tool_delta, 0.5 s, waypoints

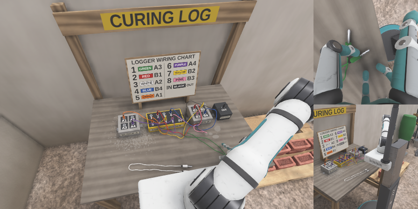R 459 955 325, -1 100 0, -91 -1 -41, 57, tips 0 -36 137, 111 -36 131, 21 29 137, -21 29 138, -113 -37 129. Base. Camera 976, 0 76 65, 100 0 0

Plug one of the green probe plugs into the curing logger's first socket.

R492489513500500500501t500500500i503499497m500500500r500500499l500501500 B500500500
